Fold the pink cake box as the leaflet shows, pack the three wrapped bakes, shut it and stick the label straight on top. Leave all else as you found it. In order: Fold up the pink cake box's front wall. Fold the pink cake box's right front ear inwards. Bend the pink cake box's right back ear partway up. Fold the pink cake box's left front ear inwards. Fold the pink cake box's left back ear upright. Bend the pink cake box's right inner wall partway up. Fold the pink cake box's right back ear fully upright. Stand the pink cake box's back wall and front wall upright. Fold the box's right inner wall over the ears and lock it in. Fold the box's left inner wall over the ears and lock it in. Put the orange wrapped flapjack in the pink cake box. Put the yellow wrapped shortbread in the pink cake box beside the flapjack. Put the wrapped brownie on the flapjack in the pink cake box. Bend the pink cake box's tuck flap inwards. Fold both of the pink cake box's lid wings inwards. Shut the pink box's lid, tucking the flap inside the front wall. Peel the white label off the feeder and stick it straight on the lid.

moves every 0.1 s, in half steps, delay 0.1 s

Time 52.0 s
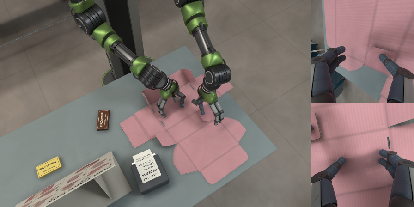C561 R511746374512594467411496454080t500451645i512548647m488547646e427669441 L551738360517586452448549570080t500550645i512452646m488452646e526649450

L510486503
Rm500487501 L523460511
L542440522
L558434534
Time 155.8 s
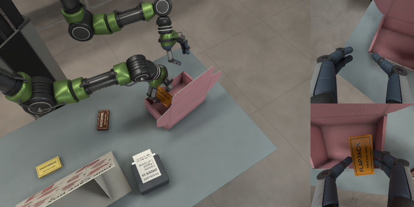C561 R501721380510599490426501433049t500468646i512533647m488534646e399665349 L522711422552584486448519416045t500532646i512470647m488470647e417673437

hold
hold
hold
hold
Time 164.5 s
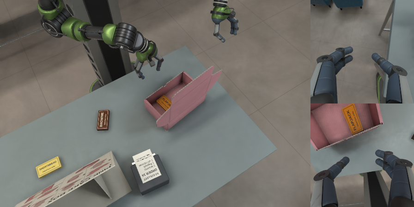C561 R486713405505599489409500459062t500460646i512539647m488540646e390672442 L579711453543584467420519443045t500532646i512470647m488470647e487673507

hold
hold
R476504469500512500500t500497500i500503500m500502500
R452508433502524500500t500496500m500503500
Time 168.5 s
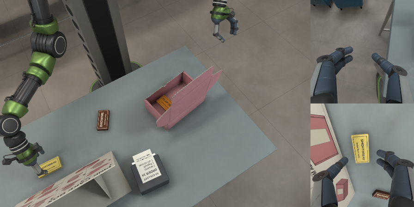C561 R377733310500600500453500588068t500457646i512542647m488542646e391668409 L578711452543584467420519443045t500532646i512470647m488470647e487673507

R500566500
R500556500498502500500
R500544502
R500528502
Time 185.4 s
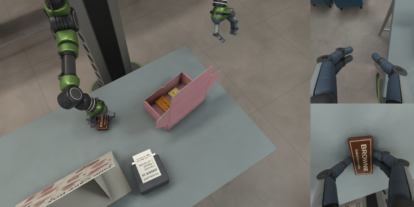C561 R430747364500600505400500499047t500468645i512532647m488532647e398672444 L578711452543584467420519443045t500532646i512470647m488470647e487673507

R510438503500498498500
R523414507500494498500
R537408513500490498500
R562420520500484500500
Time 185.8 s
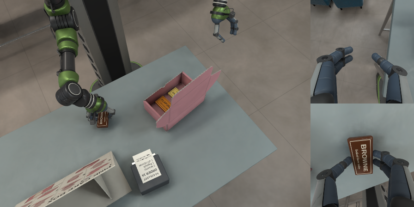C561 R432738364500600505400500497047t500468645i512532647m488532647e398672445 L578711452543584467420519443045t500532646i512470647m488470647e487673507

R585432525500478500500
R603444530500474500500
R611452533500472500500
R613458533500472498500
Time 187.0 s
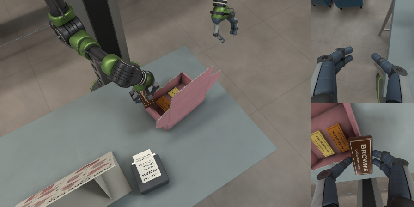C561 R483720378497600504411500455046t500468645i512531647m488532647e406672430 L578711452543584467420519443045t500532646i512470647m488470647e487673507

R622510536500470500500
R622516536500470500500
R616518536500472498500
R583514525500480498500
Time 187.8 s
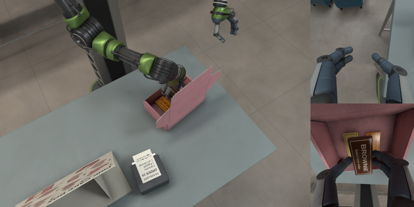C561 R512724386496600504424500435046t500468645i512531647m488532647e427667419 L578711453543584467420519443045t500532646i512470647m488470647e487673507

hold
hold
R480516483
R462534469500502500500
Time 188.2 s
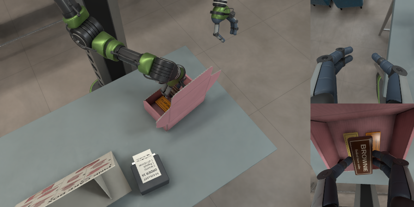C561 R511724386497600504424500435045t500468645i512531646m488531646e427667419 L578711453543584467420519443045t500532646i512470647m488470647e487673507

R452550463500504500500
R458556470
R470560480
R483560488
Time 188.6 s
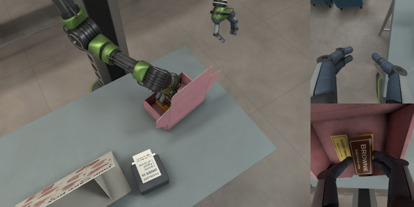C561 R505731381497600504423500436045t500469645i512531646m488531646e424667419 L578711452543584467420519443045t500532646i512470647m488470647e487673507

R491550493
R496536497
R498526500
R498520502
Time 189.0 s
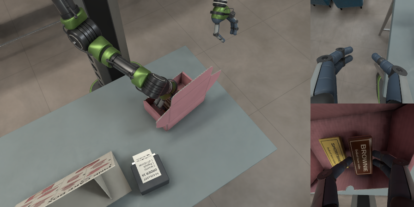C561 R504739379497600504423500437045t500469645i512531646m488531646e425667418 L578711453543584467420519443045t500532646i512470647m488470647e487673507

R498514502
hold
hold
hold
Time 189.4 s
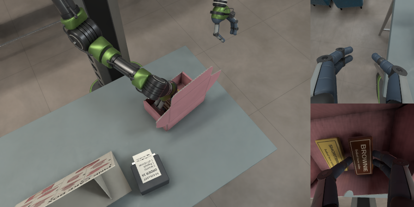C561 R504742380497600504423500437045t500469645i512531646m488531646e425667417 L578711453543584467420519443045t500532646i512470647m488470647e487673507

hold
Rt500501500i500499500m500499500 L474506464494498499500t500499500i500501500m500501500
Rt500499500i500499500m500500501 L451512429490498501500t500497499i500503499m500502499
Rt500498500i500502500m500502500 L430518402486498500500t500496500i500504500m500503500
Rt500497500i500503500m500503500 L421520399484498500500t500497500i500502500m500502500
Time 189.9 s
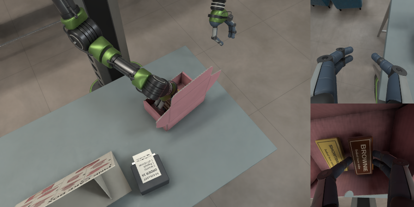C561 R504742380497600504423500437046t500468646i512531646m488531647e425667417 L574712446543583465420517442042t500530645i512471647m488471646e485673507

Rt500496500i500505500m500504500 L414520406484496500500t500498500i500502500m500502500
Rt500494500i500506500m500505500 L410520415484496500500m500501500
R498486502 L405520425484496500500t500497500i500503500m500502500
R498470502m500503500 L402520434484498500500t500498500i500502500m500502500
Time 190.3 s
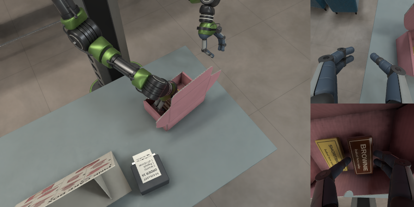C561 R504742380497600504423500437056t500463646i512536646m488536647e425667417 L561715431544580459422512439038t500528645i512473647m488473646e479672511

R498446500 L396520446482498500500t500497500i500502500
R498426500 L393518454482498502500t500500501i500501500
R498414500 L388518465484496502500t500501500i500499500
R498414502 L385518473484496502500t500501500i500499500
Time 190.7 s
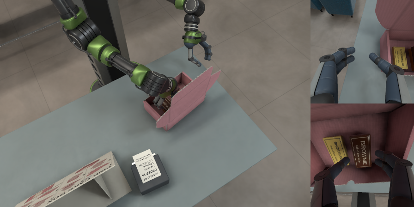C561 R504733379497600504423500437060t500461645i512538646m488537647e424667418 L545719422544576453423506437034t500526646i512475647m488474646e473671518

R498436502 L380518480486498500500
R498464502500500500500 L385516487486498500500
L416512493
L452506498
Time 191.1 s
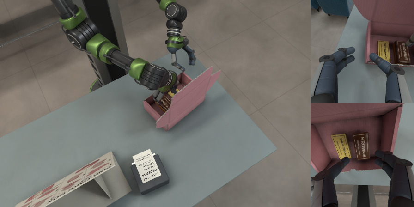C561 R503724379497600504423500437060t500461645i512538646m488538647e423668419 L526721418545573449424501435035t500526646i512475647m488475646e470669530

L482502500
hold
L498500500498500500500
hold
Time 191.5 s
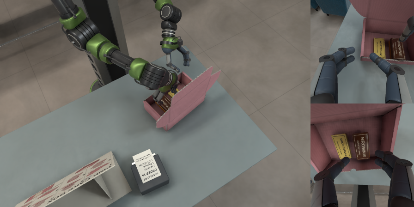C561 R504724379497600504423500437060t500461645i512538646m488538647e423668419 L523722418545572448424500435035t500526646i512475647m488475646e470668534

hold
hold
R500484502496496499500t500508500i500492500m500492500 L500498502
R502468500492490501500t500503500i500498500m500497500 L502498500
R506452501484480500500t500512498i500491499m500491499
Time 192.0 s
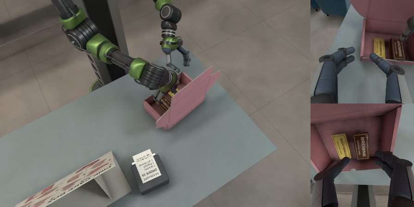C561 R504723379497600504423500436058t500462646i512537646m488537647e423668419 L523722418545572447424500435035t500526646i512475647m488475646e470668534

R508446499476470501500t500505500i500495500m500495500
R510442499469460502500t500505500m500495500
R510440499464452501500t500500501i500500501m500500501
R512438498460448501500t500510498i500493499m500492499
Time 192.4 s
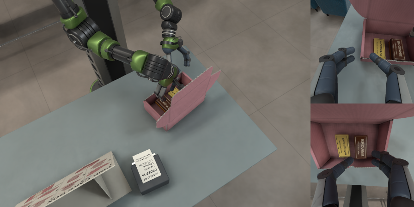C561 R505716379497600492433492426042t500470645i512530646m488529646e424668420 L523722418545572447424500435035t500526646i512475647m488475646e470668533

R512438498459446503500t500501500i500498500m500498500
R512438498459448503500t500506499i500495499m500494499
R512438498459448503500t500496501i500501501m500502500
R513440496460448501500
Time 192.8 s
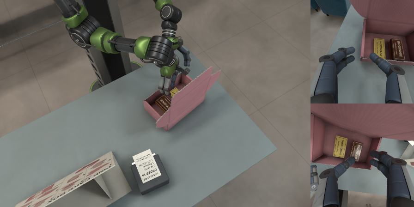C561 R507706378502595470457473414034t500475645i512526646m488525646e426667422 L523722418545572447424500435035t500526646i512475647m488475646e470668533

R513442496458448500500
R513442496456448498500
R513442496456450496500
R511444495456450494500
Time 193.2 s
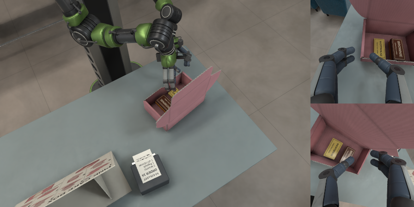C561 R510696376513586450482453414038t500472645i512527647m488527646e426668424 L523722418545572447424500435035t500526646i512475647m488475646e470668533

R513444494456450496500
R513444494456450498500
R515444492456450500500
R515446492457450502500
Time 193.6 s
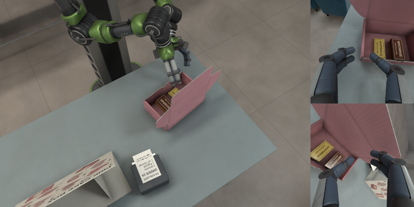C561 R513687375531572437504433426038t500472645i512527647m488527646e423669427 L523722418545572447424500435035t500526646i512475647m488475646e470668533

R515446490459450507500
R515446490462450509500
R515450490466454512500
R511462493475466509500
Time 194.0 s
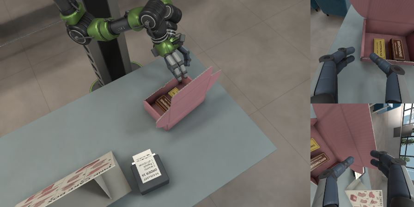C561 R516678373547558434524419447038t500472645i512527647m488527646e421670429 L523722418545572447424500435035t500526646i512475647m488475646e470668533

hold
hold
hold
hold
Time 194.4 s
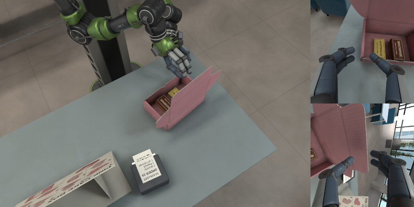C561 R518673372555553435534415460038t500472645i512527647m488527646e422669429 L523722418545572447424500435035t500526646i512475647m488475646e470668533

hold
hold
hold
L498498502
hold
L496498501
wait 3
R503504496 L504508497
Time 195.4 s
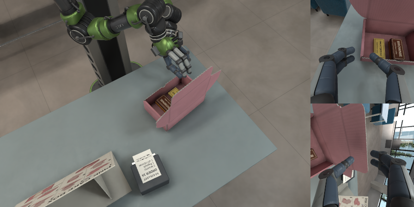C561 R518673372555553435534415460038t500472645i512527647m488527646e422670429 L523722418545572447424500435035t500526646i512475647m488475646e470668534

R509508491 L511518489
R517516480 L521534477
R524522473 L529546465
R527526467 L536556458
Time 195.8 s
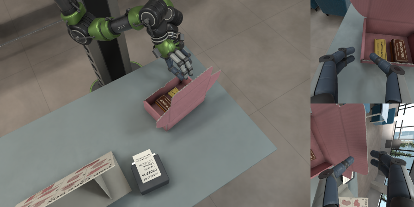C561 R519675370555553435534415460038t500472645i512527647m488527646e423669428 L525725416545572447424500435035t500526646i512475647m488475646e471669531

R527526467 L536560456
R519518478 L538560457
R510510489 L536556458
L526540471
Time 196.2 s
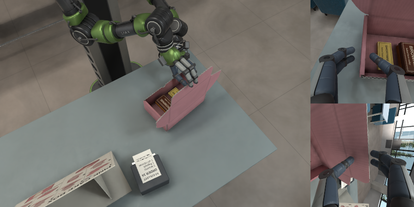C561 R524679365555553435534415460038t500472645i512527647m488527646e425668426 L531735408545572447424500435035t500526646i512475647m488475646e476671522

R498500500 L512522483
hold
hold
hold
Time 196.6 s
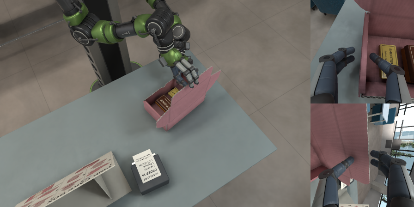C561 R524679365555553435534415460038t500472645i512527647m488527646e426668426 L534739405545572447424500435035t500526646i512475647m488475646e479672516

R495500505t500504500i500495500m500496500 Lt500496500i500504500m500504500
R493500507498500498500t500505500i500494500 Lt500495500i500505500
R490500511m500496500 Lt500495500i500505500m500504500
R489500511t500505500i500494500m500496500 Lt500495500i500505500m500504500
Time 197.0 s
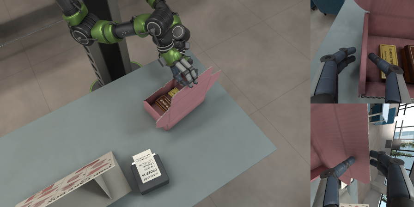C561 R523680366555552435534415460031t500475645i512523647m488524646e425668426 L534739405545572447424500435028t500523646i512478647m488478646e479672516

R488500513498500498500t500505500i500494500m500496500 Lt500495500i500505500m500504500
R488502513498500498500t500505500i500494499m500496500 Lt500495500i500505500m500504500
R490502513496500497500t500505500i500494499m500496500 Lt500495500i500505500m500504500
R490502513t500505500i500494499m500496500 Lt500495500i500505500m500504500
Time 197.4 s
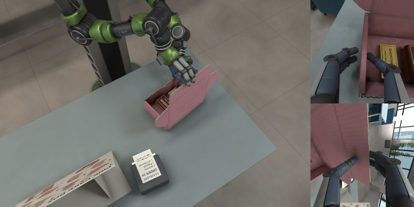C561 R522680367556551435533414461021t500481645i512518647m488520646e423669427 L533739405545572447424500435018t500517646i512483647m488482646e479672516

R490502513496500497500t500505500i500499500m500496500 Lt500495500i500505500m500504500
R488502513t500499500i500501500m500496500 Lt500497500i500505500m500504500
R488502513498500498500m500499500 Lt500500499i500505500m500504500
R488502513498500498500t500510496i500490497m500494498 Lt500501499i500505500m500504500
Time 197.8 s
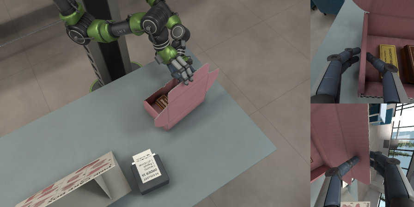C561 R520680369556549434532413463017t500483646i512517647m488517647e421670429 L533739405545572447424500435009t500514646i512488647m488486646e479672516

R486508514497500496500t500521491i500483494m500486495 L500500500i500500499m500504500
R483514518493500495500t500527486i500478491m500480491 L500500500i500500499m500504500
R479518521491500493500t500521488 Lm500505500
R479520523491500493500t500517491i500480491m500481491 Lm500500499
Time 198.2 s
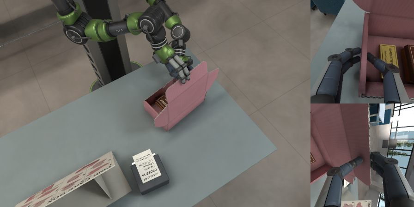C561 R519682372557547433530412464002t500494641i512512646m488513645e417671430 L534739405545572447424500435009t500515645i512489646m488490647e479672516

R476524525491500493500t500514494i500479490 Lt500490496i500508497m500507497
R479526521491500491500t500512496m500480491 Lt500480491i500515494m500514493
R486530514487500488500 L500504500t500474486i500520490m500520490
R493534507484500486500 L500506502t500476487
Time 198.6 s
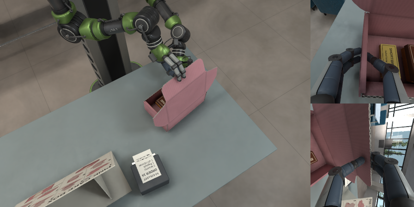C561 R515684375559541431526409469000t500498640i512512646m488512645e410672434 L534739405545572447424500435004t500513644i512491646m488491646e479672516

R500536500478500483500 L500508502
R503536496476500481500 Li500519491
R505538493475500478500t500508496i500478489m500480490
R508536489475500478500
